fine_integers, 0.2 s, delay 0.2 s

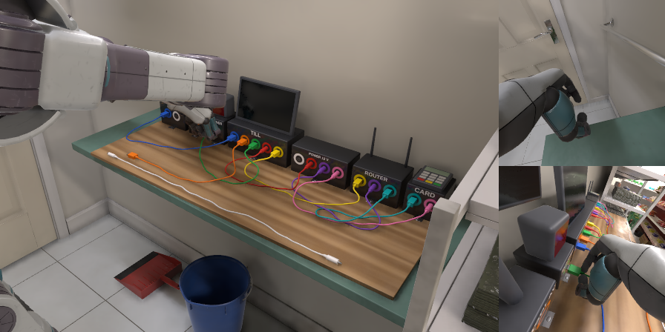R 720 123 48, 27 -3 -96, 2 -100 3, 0, tips 24 43 133, 27 70 136, 8 54 93. L 622 533 110, 27 5 -96, 12 -99 -2, 15, tips 24 -33 133, 26 -84 135, 9 -54 93. Base. Camera -223 -839 730, 66 55 -51, 64 -77 0
71993,12318,4784,30829,373,4186,0,2388,4290,13337,2711,6958,13596,846,5448,9272,62250,53300,10969,-30713,-1865,-4323,1546,2428,-3335,13293,2559,-8404,13549,858,-5437,9267,0,0,0

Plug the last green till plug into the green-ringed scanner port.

73292,12547,5094,30832,379,4189,57,2472,4777,13161,2801,6312,13405,843,5398,9252,62236,53290,11008,-30714,-1865,-4326,1518,2434,-3313,13295,2563,-8364,13543,859,-5438,9279,-16,-5,-1
